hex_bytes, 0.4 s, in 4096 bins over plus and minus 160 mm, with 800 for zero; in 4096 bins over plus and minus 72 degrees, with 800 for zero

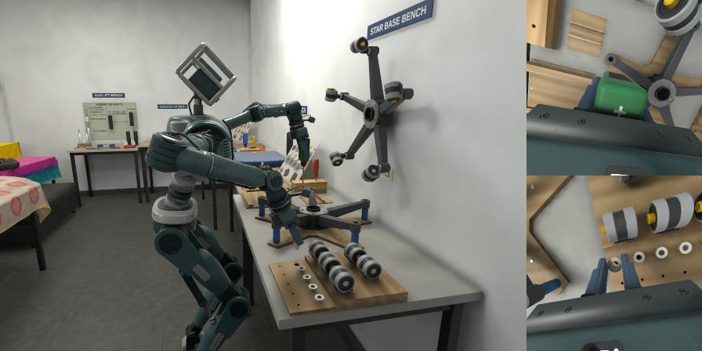R 105 412 886, 42 91 8, 20 -1 -98, 23. L 189 230 1431, 27 96 6, 23 -1 -97, 42. Base. Camera 500, 0 23 97, 100 0 0

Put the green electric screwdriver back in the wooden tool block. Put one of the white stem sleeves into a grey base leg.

BBB7026E480B801806FF399C2CC875803802813B5E800800800
